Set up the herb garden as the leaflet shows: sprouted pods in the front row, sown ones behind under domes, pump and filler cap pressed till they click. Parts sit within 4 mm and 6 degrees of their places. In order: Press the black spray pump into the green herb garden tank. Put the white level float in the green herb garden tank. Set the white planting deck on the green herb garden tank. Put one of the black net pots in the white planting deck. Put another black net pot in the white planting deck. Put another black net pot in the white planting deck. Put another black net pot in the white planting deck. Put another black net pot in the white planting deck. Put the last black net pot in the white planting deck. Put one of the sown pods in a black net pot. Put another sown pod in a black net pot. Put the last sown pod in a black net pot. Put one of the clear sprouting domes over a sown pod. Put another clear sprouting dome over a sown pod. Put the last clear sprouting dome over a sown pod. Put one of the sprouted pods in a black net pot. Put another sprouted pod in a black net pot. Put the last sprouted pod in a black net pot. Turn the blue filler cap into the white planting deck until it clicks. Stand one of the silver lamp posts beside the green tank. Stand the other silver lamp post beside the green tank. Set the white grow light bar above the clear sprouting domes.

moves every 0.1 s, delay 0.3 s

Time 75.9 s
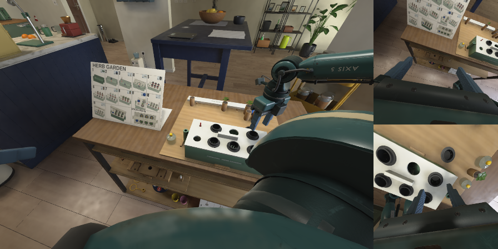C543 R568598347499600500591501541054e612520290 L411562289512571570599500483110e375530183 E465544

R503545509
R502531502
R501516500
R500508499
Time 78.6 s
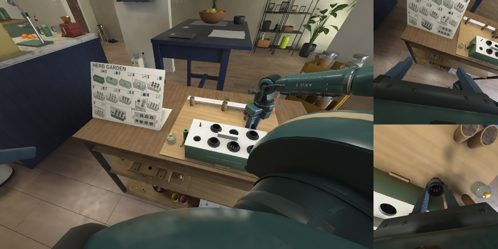C543 R574616365499600501591500541036e609532303 L411561289512571569599500483110e374530182 E465544

R454477474
R449496471499500499500
R458506476
R473506484
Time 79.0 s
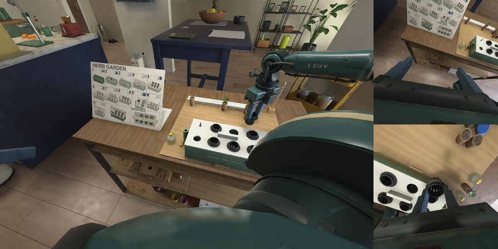C543 R562597358500600501591500541036e610529300 L411561289512571570599500483110e374530183 E465544

R486504492
R493503496
R497501499
hold
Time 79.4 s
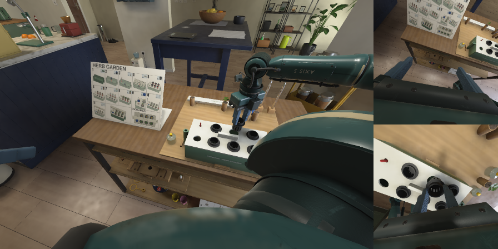C543 R550599351500600500591500541036e608534305 L411561289512571570599500483110e374530183 E465544

R500500500
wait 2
R500506500501499501500
R499513500501499502500
R499520500501500502500
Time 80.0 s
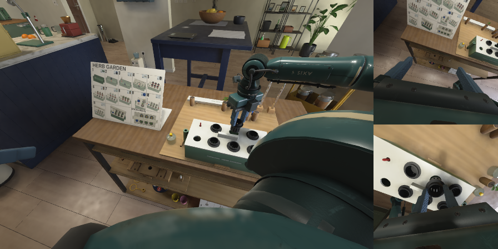C543 R549600350500600500591500541036e608534305 L411561289512571570599500483110e375530183 E465544

R500524500
R500523500
R500517500
R500508500
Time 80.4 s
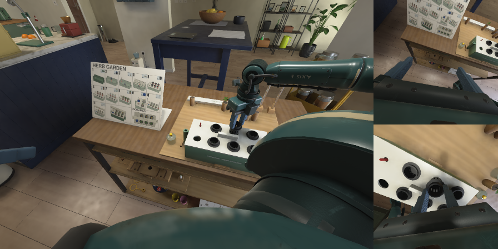C543 R549604350498600501591501541036e608534305 L411561289512571570599500483110e375530183 E465544

R500503500
hold
hold
R500500500500500500510
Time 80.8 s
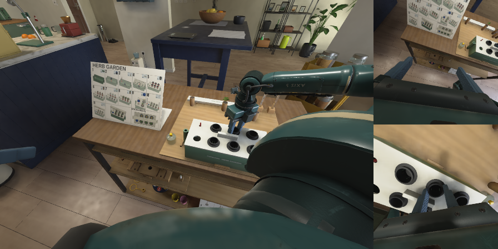C543 R549612350498600502591501541036e607535306 L411561289512571570599500483110e375530183 E465544

R500500500500500500509
hold
hold
R500498500
R502489502
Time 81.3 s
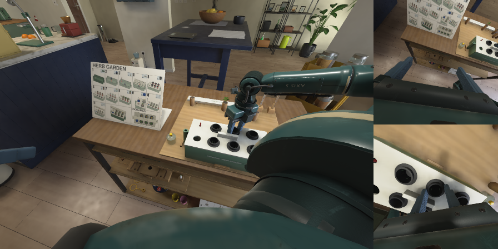C543 R549612350498600502591501541045e607535306 L411561289512571570599500483110e375530183 E465544

R506481506500499500500
R521485522500496499500
R536494538500492499500
R545505547499490500500
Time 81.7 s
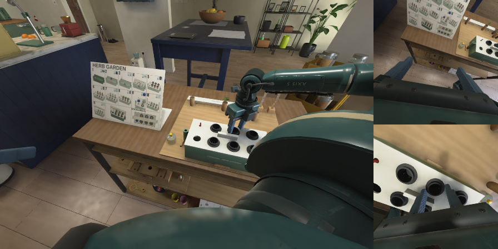C543 R550608351498600502591501541045e608534305 L411561289512571570599500483110e375530183 E465544

R547513548499488500500
R547517548500487499500
R546517548500487498500
R546516549500488498500
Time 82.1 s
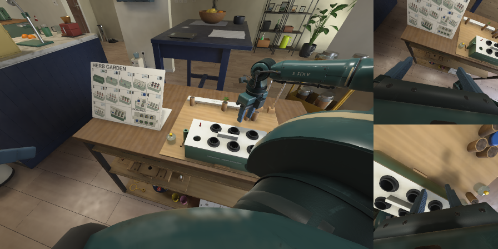C543 R566608369498600500585501553045e607536307 L411561289512571570599500483110e374530183 E465544

R544516546500490499500
R534513535501493499500
R522508523501496499500
R511503513501498499500
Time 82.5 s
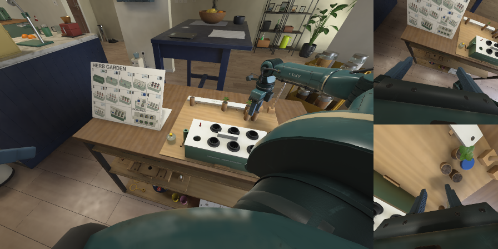C543 R585615388499600499575501567045e601550315 L411561289512571570599500483110e375530182 E465544

R505502506
hold
hold
hold
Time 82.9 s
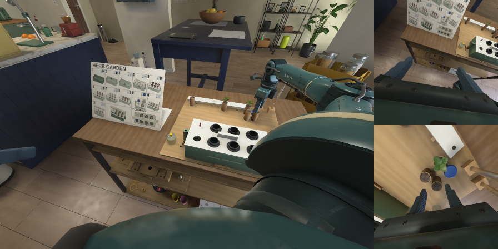C543 R592618394499600500572501569045e596556320 L411561289512571570599500483110e375530183 E465544

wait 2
R501503500
R501507500
R500512500
R500514500501500501500
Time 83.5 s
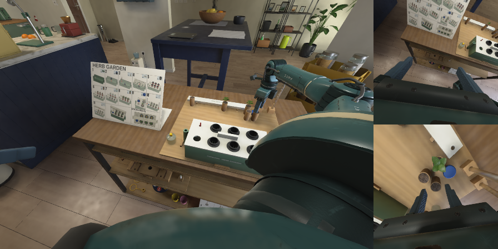C543 R592618395500600500572500569045e596556320 L411561289512571570599500483110e375530183 E465544

R500512500
R501508500500500500479
R500505500
hold
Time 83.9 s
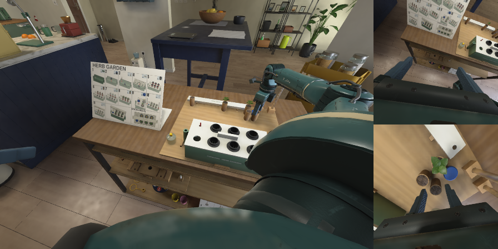C543 R592623395499600501572500569045e596557320 L411561289512571569599500483110e374530183 E465544

hold
hold
hold
R500498500500501500495
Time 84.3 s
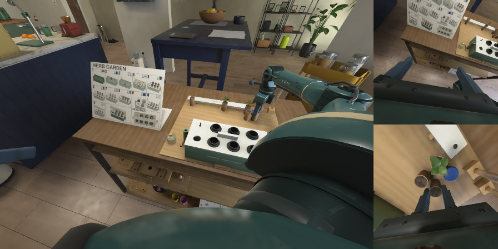C543 R592624395499600500572500570029e595558320 L411561289512571570599500483110e375530183 E465544

R499490498
R497479494500501500500
R490470480500504500500
R481466463500507500500
R475468450499510500500e527446467
R472473444499512501500e520449467
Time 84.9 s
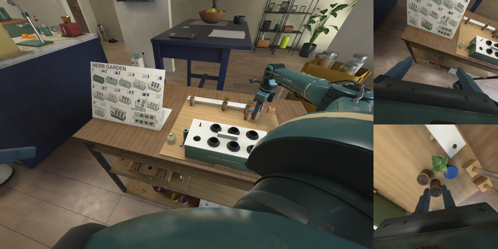C543 R591619393500600501573500568029e600552316 L411561289512571569599500483110e375530182 E465544

R471477443499513501500
R471479442499513501500
R471479443499512501500
R473479447499510500500
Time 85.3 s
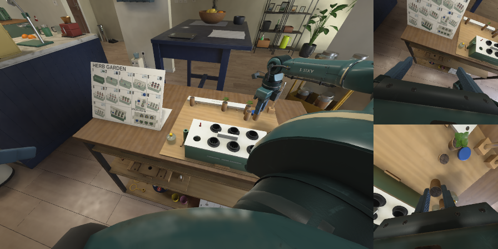C543 R581606373500600501582499557029e609531303 L411562289512571569599500483110e375530183 E465544

R479484459499507500500
R486490474499505501500
R493495487
R497497494
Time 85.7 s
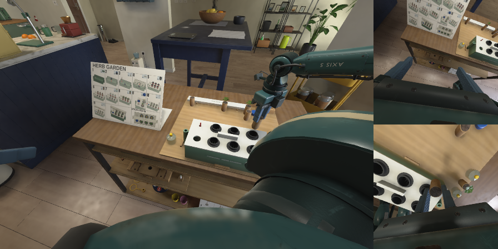C543 R570597351501600501590499544029e611518291 L411562289512571569599500483110e375530183 E465544

hold
hold
hold
hold
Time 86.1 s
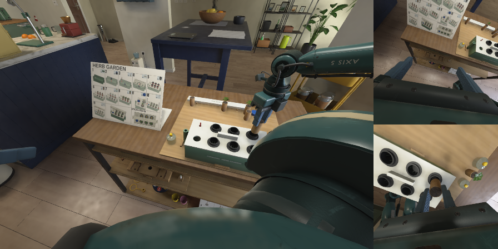C543 R567596345500600500591500541029e611516289 L411562289512571569599500483110e374530183 E465544

hold
R499504501500500499500
R498510501
R498517501
R500521500501500500500
R500522500
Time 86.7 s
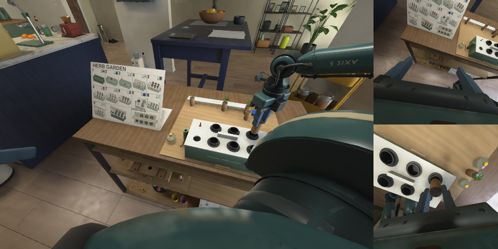C543 R566597346500600500591500541029e611517290 L411562289512571570599500483110e375530183 E465544

R500522500
R500518500
R500514500
R500507500
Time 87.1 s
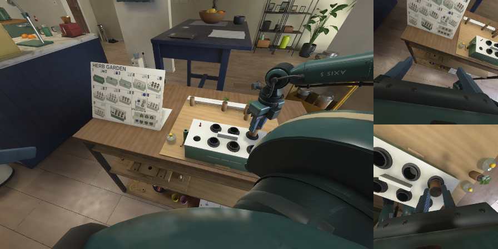C543 R566606346500600501591499541029e610519293 L411562289512571570599500483110e374530183 E465544

hold
hold
R500500500500500500511
hold
